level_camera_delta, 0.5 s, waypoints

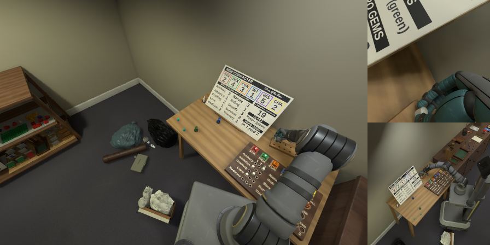R 543 699 412, 0 100 0, 31 0 95, 6, tips 12 31 104, 20 49 106, 5 50 105. Base. Camera 1482, 0 80 61, 100 0 0

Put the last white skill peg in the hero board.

R470450480500479500494t501506498i500495499m500497498 B500500500
